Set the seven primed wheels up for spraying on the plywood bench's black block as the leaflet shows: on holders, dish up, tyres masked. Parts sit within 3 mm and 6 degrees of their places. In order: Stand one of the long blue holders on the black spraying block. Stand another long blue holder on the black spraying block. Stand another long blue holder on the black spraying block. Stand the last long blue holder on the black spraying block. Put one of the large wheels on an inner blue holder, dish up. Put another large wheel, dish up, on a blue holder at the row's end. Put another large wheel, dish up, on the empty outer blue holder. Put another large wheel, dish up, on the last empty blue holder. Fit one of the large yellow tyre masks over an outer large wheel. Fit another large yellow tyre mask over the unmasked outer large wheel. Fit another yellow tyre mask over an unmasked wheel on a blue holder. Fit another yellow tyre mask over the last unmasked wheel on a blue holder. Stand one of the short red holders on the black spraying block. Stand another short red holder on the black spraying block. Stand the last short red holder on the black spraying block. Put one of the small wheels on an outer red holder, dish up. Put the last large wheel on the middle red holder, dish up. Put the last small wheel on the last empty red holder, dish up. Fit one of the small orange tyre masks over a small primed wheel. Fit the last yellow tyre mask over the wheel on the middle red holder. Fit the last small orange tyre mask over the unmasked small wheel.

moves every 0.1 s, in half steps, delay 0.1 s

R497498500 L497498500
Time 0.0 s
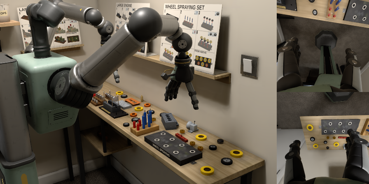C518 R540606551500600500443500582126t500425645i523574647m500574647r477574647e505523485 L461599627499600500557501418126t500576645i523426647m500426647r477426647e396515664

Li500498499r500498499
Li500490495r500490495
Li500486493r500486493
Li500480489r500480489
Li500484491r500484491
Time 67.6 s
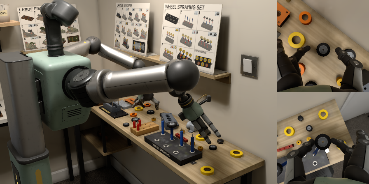C518 R564642559550586510521499402044t500468645i523591638m500529646r477591638e531560482 L510669699521587546590501457071t500545645i523397629m500457647r477397629e434568686

hold
R496502499
hold
hold
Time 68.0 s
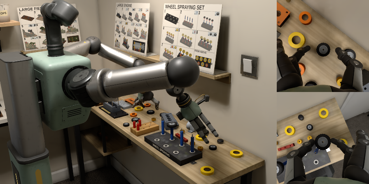C518 R563643559550586510521499402044t500468645i523591638m500529646r477591638e532559484 L510669699521587546590501457071t500545645i523397629m500457647r477397629e434568686

hold
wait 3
R472500512e506484526
R448502525e510466549
R444502527e511470554
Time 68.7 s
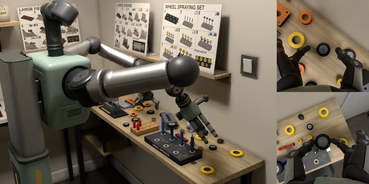C518 R560643560549586510521499402044t500468645i523591638m500529646r477591638e532558485 L510669699520587546590502457071t500545645i523397629m500457647r477397629e434568686

R460502518e508484540
R479506509
R492508501
R497510498
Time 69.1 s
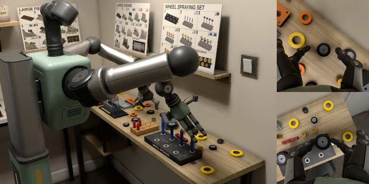C518 R552644564550586509521499402044t500468645i523591638m500529646r477591638e534553494 L510669699521587546590501457071t500545645i523397629m500457647r477397629e434568686

R498510499
R497510500
R497512500
R498512499
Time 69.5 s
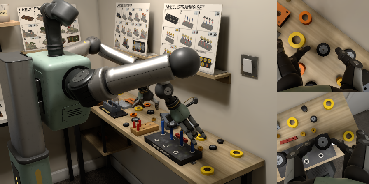C518 R552647564549586509521499402044t500468645i523591638m500529646r477591638e534554494 L510669699521587546590501457071t500545645i523397629m500457647r477397629e434568686

R498510499
hold
hold
L500512497t500498500m500502500
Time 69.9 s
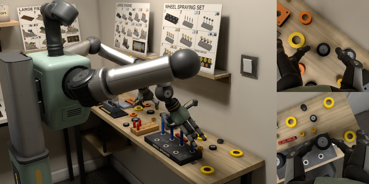C518 R552649564550586509521499402044t500468645i523591638m500529646r477591638e535556495 L510669699521587546590501457071t500545645i523397629m500457647r477397629e434568686

L502526494t500495500m500505500
L501526496t500492500m500509500
L497520498t500489500m500511500
L497512498t500488500m500512500
